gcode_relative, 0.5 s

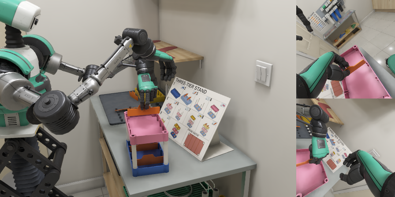R 553 -176 397, 12 10 -99, 75 64 16, 29, tips 15 25 124, 21 69 125, 4 69 125, -12 70 122, -28 72 109. L 504 -50 248, -2 2 -100, -8 100 2, 0, tips 16 -41 125, 24 -55 125, 6 -54 125, -10 -43 56, -22 -42 51. Base. Camera 380 -1168 694, 12 93 -34, 99 -14 -4

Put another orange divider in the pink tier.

T1 G91 G1 X0.0 Y0.0 Z0.0 A0.0 B0.0 C0.0 S29.8
T2 G91 G1 X-0.3 Y-10.6 Z-5.7 A1.5 B0.0 C-3.3 S0.0
